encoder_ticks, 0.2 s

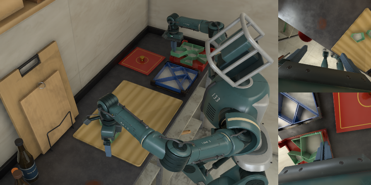R joints 99 88 -110 55 -84 87 -99, 301 -707 82, -9 4 -100, 91 -40 -10, 2. L joints 115 40 -103 80 108 -97 38, 523 246 271, 0 0 -100, 0 -100 0, 110. Torso joints 319. Base. Camera 311 1091 1301, 9 -74 -66, -99 -12 0
3178,3048,794,2679,1092,3035,923,2,3362,2506,872,2953,3280,946,2482,110,319,0,0,2048

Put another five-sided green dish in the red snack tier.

3153,3023,783,2631,1113,3013,877,0,3362,2507,872,2954,3280,946,2482,110,319,0,0,2048
